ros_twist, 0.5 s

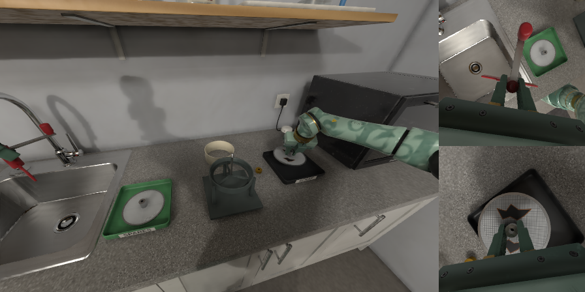R 576 -465 74, 36 -14 -92, -40 -92 -1, 20. L 515 368 281, 24 -23 -94, -68 -74 1, 19. Base. Head -15 35. Camera 152 -22 481, 79 -20 -58, -25 -97 0

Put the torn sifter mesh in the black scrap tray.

right_twist: {linear: {x: -0.001, y: -0.020, z: -0.020}, angular: {x: -0.01, y: 0.01, z: -0.03}}
right_gripper: {position: 0.001}
left_twist: {linear: {x: 0.000, y: 0.000, z: 0.000}, angular: {x: 0.00, y: 0.00, z: 0.00}}
left_gripper: {position: 0.000}
cmd_vel: {linear: {x: 0.000, y: 0.000}, angular: {z: 0.000}}
head: {pan: 0.00, tilt: 0.00}
